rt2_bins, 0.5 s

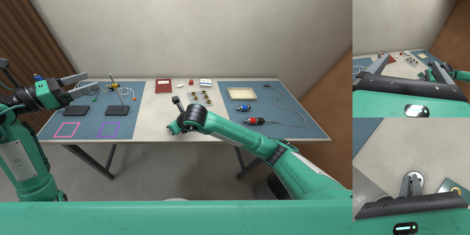R 504 16 20, 40 39 -83, 70 -71 0, 8. L 482 272 293, 68 -73 -7, -71 -68 18, 110. Camera 131 1 534, 64 0 -77, -1 -100 0

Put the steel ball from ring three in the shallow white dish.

0 128 128 131 128 128 128 203 128 128 128 128 128 128 0
